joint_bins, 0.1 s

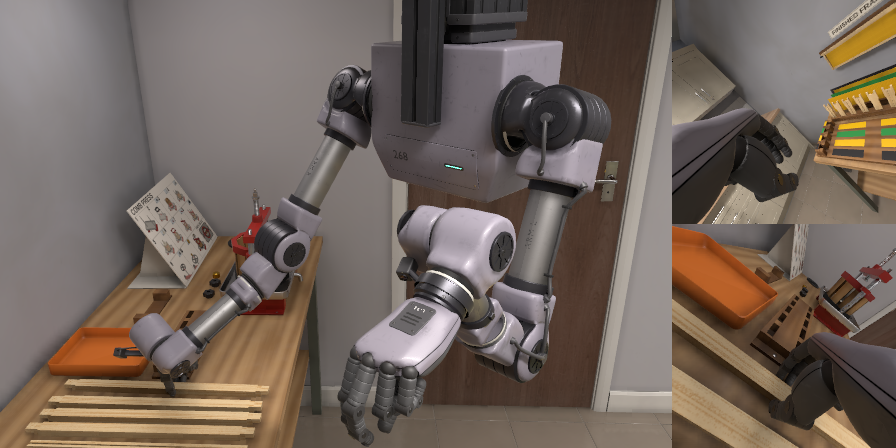R joints 27 7 35 -21 -88 136, 425 -442 18, 0 0 -100, -71 -71 0, 28, tips 15 24 124, 22 68 126, 5 68 125, -12 43 56, -28 40 51. L joints 15 2 132 -1 -92 -1, 508 288 410, 29 6 -95, -96 0 -29, 22, tips 15 -28 124, 22 -66 126, 5 -65 125, -11 -40 66, -27 -37 60. Torso joints 785. Base. Camera 841 625 815, -61 -71 -36, -75 66 -3

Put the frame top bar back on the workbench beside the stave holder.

126 128 135 128 123 126 89 128 129 128 128 128 128 128 128 128 128 128 128 128 128 129 128 128 128 128 128 128 59 128 128 128 128 128 128 128 128 128 128 128 128 128 128 128 128 128 128 128
